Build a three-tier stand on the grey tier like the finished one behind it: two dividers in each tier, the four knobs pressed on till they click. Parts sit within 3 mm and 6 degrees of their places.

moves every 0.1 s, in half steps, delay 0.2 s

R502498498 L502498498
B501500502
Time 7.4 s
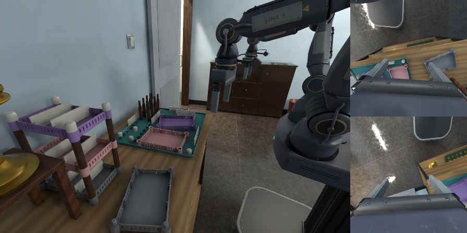C526 R621561531500600500445500416110e682479488 L540555384500600500445500416110e605477346

B503501509
B506501518
B509502528
R500500500 L500500500 B512502536
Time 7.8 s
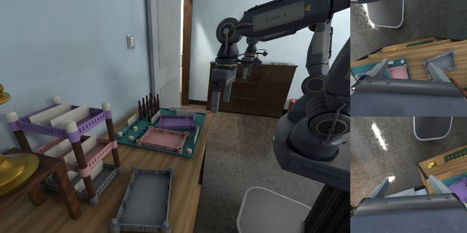C526 R615561530500600500449500414110e679479489 L539555380500600500449500414110e606477345

B515503543
B517504551
B519505557
B521505563
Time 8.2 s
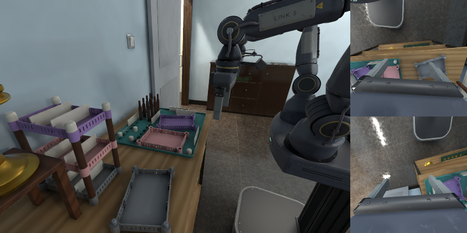C526 R590561524500600500461500408110e661479492 L537555365500600500461500408110e608477340

B523505570
B524506575
B526506577
B526506577
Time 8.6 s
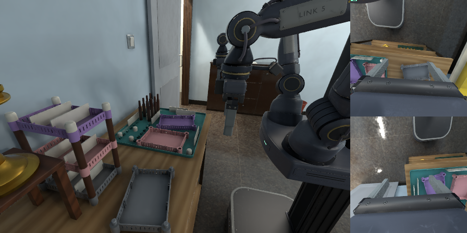C526 R560561511500600500479500402110e633479493 L538555345500600500480500402110e612477333

B526507580
B526507579
B526506578
B526506578
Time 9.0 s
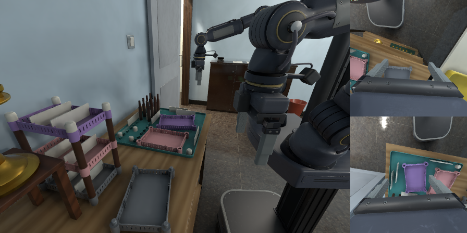C526 R526561486500600500503500400110e601479486 L544555319500600500504500400110e619477326

B525506574
B523506570
B521505566
B520505561
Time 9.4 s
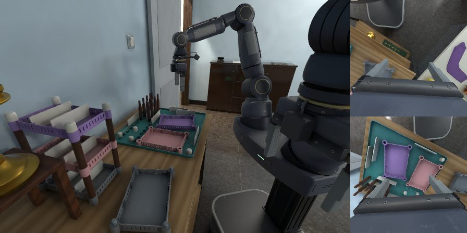C526 R500561456500600500526500403110e573479473 L555555297500600500526500403110e627477321

B518504554
B516503546
B513503538
B510502530
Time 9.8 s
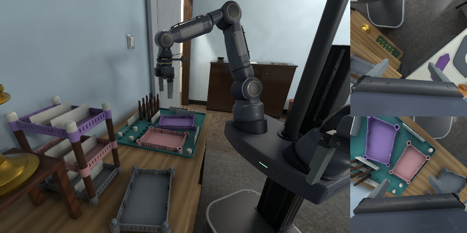C526 R485561430500600500542500409110e555479459 L567555283500600500542500409110e634477319

B506501521
B504501512
hold
hold
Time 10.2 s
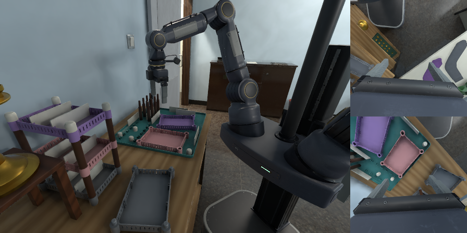C526 R481561419500600500548500412110e548479453 L572555278500600500548500412110e637477318

hold
hold
hold
R507492514500500500460 L498482508498504502500
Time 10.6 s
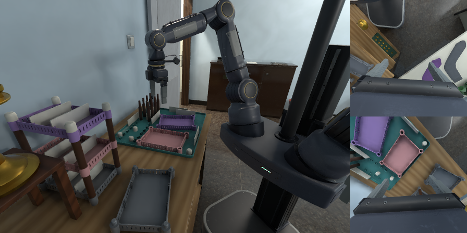C526 R481561419500600500548500412110e548479452 L572555278500600500548500412110e637477318

R516490531500502500500 L495464522498510506500
R531506563498508502500 L487456555495528514500
R542528590498514502510 L474458585491546522500
R549542610498520504500 L467462604491560530500
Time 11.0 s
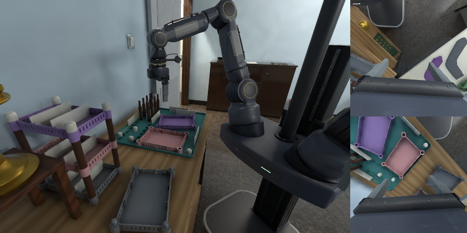C526 R484561426499600500546500411108e553478455 L570549284495600498538500408110e642477321

R552552616498526504460 L461468612496568536500
R551556612498530504460 L463478612500566536500
R551556612500534506460 L465486610504558532500
R551558612500536506460 L474500587505540522500
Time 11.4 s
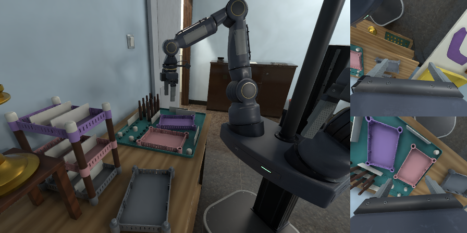C526 R495572450496600498528499404105e565476459 L562543308470595502491500400110e655479327

R551560614500536506460 L483512563505522512500
R549562614500536506460 L492516534
R549562614500536506460 L497514512502502502500
R549562614502534506466
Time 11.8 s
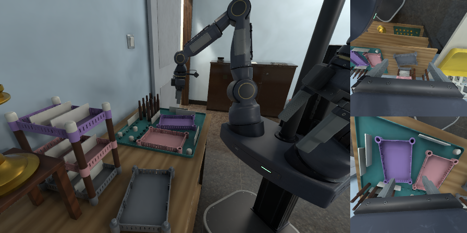C526 R505586475491600499502499400060e567476458 L558544322461591511472500404110e657480327

R549564610502530506500
R547566608502526504500
R545566604502520504500
R536560580502512502500 L502500500
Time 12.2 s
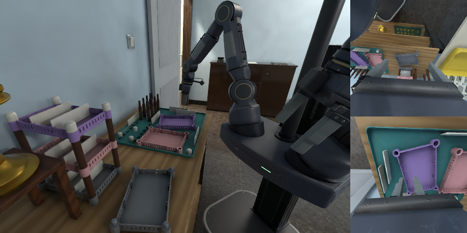C526 R516600500487599502478500402026e553480461 L558545322461591512471500404110e657480327

R529550559
R513532529
R507520512500500502500
R500508500
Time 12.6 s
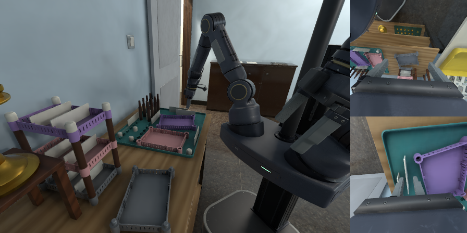C526 R522611514487599504472500404026e542488470 L558545322461591512472500404110e657480327

hold
R500500498
hold
hold
hold
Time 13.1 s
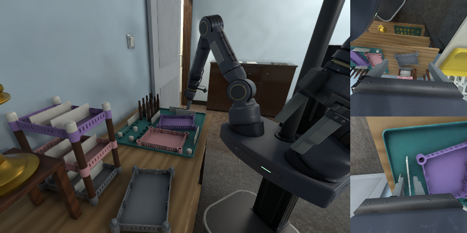C526 R522613514486599504472500404026e542489471 L558545322461591512472500404110e657480327

R502496498
L502498498
hold
R500498498 L502500498
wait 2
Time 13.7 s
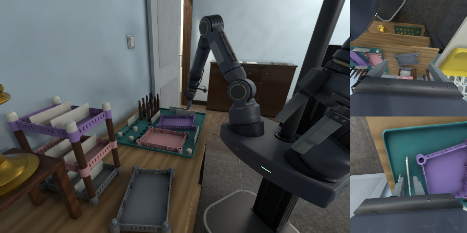C526 R522612514486599504472500404026e542489471 L558545322461591512472500404110e657480327

R500520500
R500542502500502500500
R500544502
R500532500502500500474
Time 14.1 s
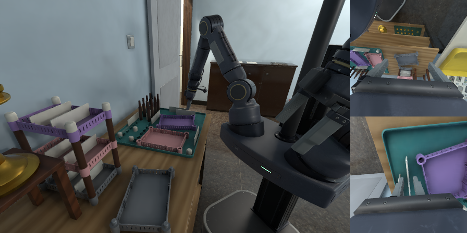C526 R522615514486599504472500404026e540491473 L558545322461591512472500404110e657480327

R500516500
R500502500500500500500
R502498500
hold
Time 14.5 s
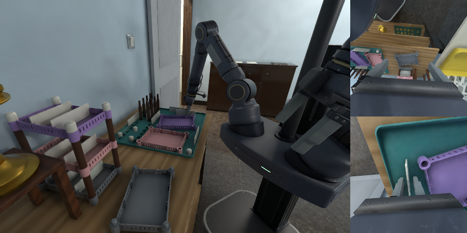C526 R522621514487599504472500404012e538494476 L558545322461591512472500404110e657480327

hold
hold
hold
R500478498
R500456496
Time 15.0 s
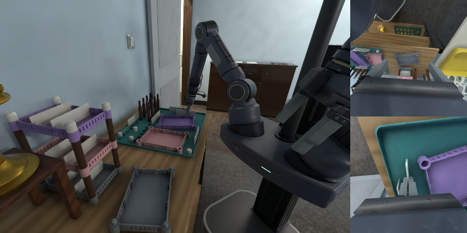C526 R522621514487599504472500404003e538494476 L558545322461591512472500404110e657480327

R499448488
R495452474
R485460443
R476470407500498500500
